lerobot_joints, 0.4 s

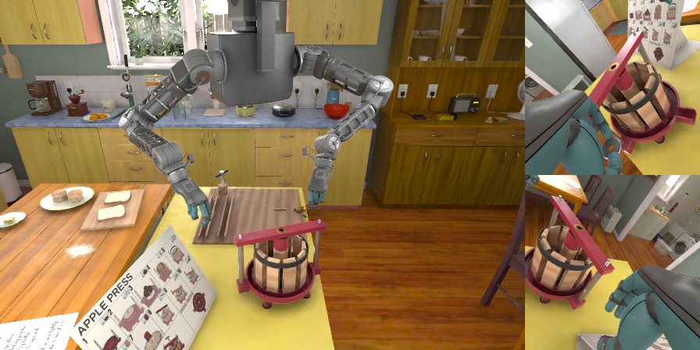R joints -32 45 18 120 55 -55 -13, 392 -398 1121, 1 1 -100, 94 34 1, 35, tips 15 22 124, 24 72 126, 6 72 125, -10 40 66. L joints 70 33 -107 105 37 -40 48, 458 3 1092, -1 1 -100, -67 74 1, 11, tips 17 -28 107, 18 -64 108, 6 -44 64, -10 -42 57. Torso joints 737. Base. Camera 1245 -629 1692, -79 43 -44, 47 88 0
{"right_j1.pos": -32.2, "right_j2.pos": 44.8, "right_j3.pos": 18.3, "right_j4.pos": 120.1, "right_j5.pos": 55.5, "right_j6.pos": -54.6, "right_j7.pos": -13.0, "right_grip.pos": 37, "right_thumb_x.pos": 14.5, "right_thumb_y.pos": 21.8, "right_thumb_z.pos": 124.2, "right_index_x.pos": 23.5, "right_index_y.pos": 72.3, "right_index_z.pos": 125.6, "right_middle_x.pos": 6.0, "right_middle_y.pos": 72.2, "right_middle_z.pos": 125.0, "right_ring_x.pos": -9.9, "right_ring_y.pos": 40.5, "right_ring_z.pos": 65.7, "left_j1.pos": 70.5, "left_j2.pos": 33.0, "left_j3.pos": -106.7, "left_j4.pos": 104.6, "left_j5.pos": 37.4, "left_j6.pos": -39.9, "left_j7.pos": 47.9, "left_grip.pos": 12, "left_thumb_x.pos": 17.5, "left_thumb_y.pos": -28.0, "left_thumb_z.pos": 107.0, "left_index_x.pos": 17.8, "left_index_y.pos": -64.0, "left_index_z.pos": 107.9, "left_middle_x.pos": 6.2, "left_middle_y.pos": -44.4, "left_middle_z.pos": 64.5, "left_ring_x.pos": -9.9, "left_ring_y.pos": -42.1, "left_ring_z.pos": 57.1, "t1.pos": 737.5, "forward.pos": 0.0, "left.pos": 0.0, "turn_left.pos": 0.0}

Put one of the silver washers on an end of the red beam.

{"right_j1.pos": -32.2, "right_j2.pos": 44.8, "right_j3.pos": 18.3, "right_j4.pos": 120.0, "right_j5.pos": 55.5, "right_j6.pos": -54.5, "right_j7.pos": -13.1, "right_grip.pos": 37, "right_thumb_x.pos": 14.6, "right_thumb_y.pos": 21.5, "right_thumb_z.pos": 124.4, "right_index_x.pos": 23.5, "right_index_y.pos": 72.6, "right_index_z.pos": 125.8, "right_middle_x.pos": 6.0, "right_middle_y.pos": 72.4, "right_middle_z.pos": 125.1, "right_ring_x.pos": -9.9, "right_ring_y.pos": 40.5, "right_ring_z.pos": 65.8, "left_j1.pos": 75.8, "left_j2.pos": 22.7, "left_j3.pos": -105.3, "left_j4.pos": 88.8, "left_j5.pos": 51.7, "left_j6.pos": -38.1, "left_j7.pos": 40.6, "left_grip.pos": 0, "left_thumb_x.pos": 17.2, "left_thumb_y.pos": -30.5, "left_thumb_z.pos": 105.4, "left_index_x.pos": 18.7, "left_index_y.pos": -59.9, "left_index_z.pos": 106.4, "left_middle_x.pos": 6.2, "left_middle_y.pos": -44.5, "left_middle_z.pos": 64.5, "left_ring_x.pos": -9.8, "left_ring_y.pos": -41.3, "left_ring_z.pos": 57.8, "t1.pos": 737.9, "forward.pos": 0.0, "left.pos": 0.0, "turn_left.pos": 0.0}
